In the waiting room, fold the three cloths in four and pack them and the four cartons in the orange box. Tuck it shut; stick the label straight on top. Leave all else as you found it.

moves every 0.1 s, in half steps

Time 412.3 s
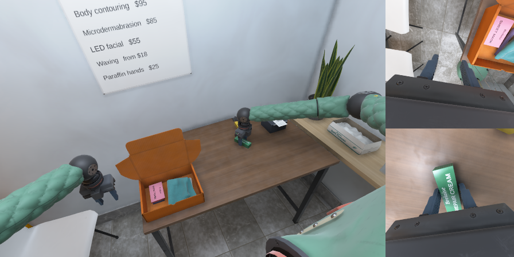C540 R554715459500600500572500569041e663622407 L393670345500600500595500530050e369572228

hold
R502496499501500502497
hold
R504498499500500500497
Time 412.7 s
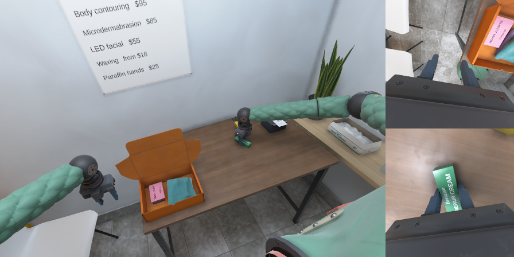C540 R554715459499600500572500569036e664622407 L393670346500600500595500530050e369572228

hold
R503498497500500500497
hold
R502498499500500500497
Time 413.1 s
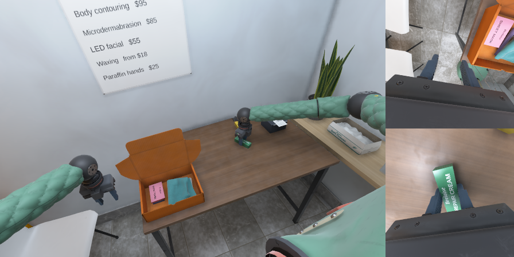C540 R554715459500600500572500569033e664622407 L393670346500600500595500530050e369572228

hold
R502498499500500500497
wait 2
R502494499
R502490499
R502488499
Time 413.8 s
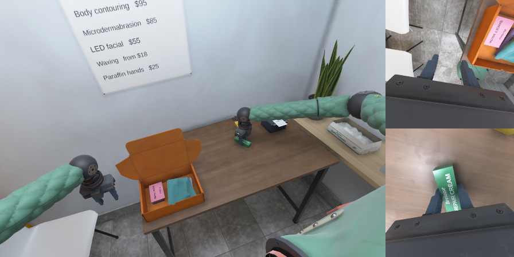C540 R554714459500600500572500569033e664622407 L393670346500600500595500530050e369573228

R504488499
R504488499
R504486499
R504486499
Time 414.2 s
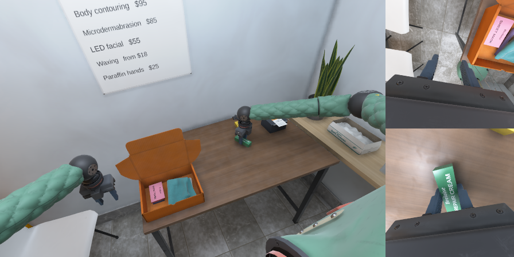C540 R554712459500600500572500569033e664621407 L393670345500600500595500530050e369573227

R502488499
R502492499
hold
hold
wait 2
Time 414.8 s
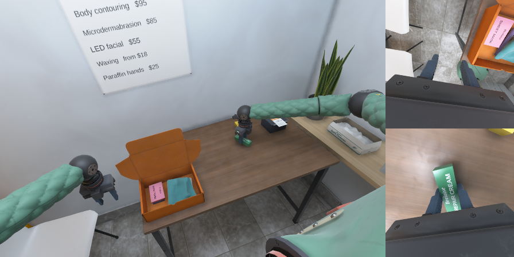C540 R554711459500600500572500569033e665621407 L393670346500600500595500530050e369572228

R497494486500502500500e486496507
R491490474500506500500e486496507
R481484458500508500500e486506503
R475480445500510500500e484512501
